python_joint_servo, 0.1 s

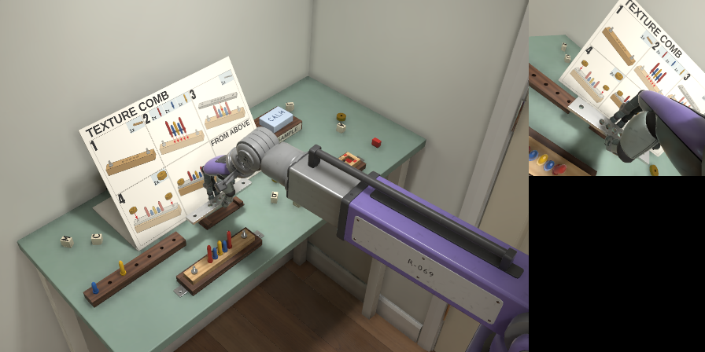R joints 5 90 100 -3 -53 6, 742 -55 107, 0 0 -100, 99 -17 0, 20, tips 15 29 122, 24 64 123, 6 65 123, -8 28 67, -17 30 58. Torso joints 664. Base. Camera 115 638 1030, 43 -60 -68, -81 -59 0
arm.servo_j([0.089, 1.578, 0.100, -0.060, -0.932, 0.100])
arm.gripper.move(0.020)
arm.move_thumb(0.015, 0.029, 0.122)
arm.move_index(0.024, 0.064, 0.123)
arm.move_middle(0.006, 0.065, 0.123)
arm.move_ring(-0.008, 0.028, 0.067)
arm.move_little(-0.017, 0.030, 0.058)
torso.move(0.664)
base.move(0.000, 0.000, 0.000)

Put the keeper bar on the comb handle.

arm.servo_j([0.009, 1.579, 0.062, -0.118, -0.941, 0.198])
arm.gripper.move(0.006)
arm.move_thumb(0.018, 0.053, 0.112)
arm.move_index(0.022, 0.051, 0.120)
arm.move_middle(0.005, 0.054, 0.118)
arm.move_ring(-0.008, 0.028, 0.065)
arm.move_little(-0.016, 0.030, 0.058)
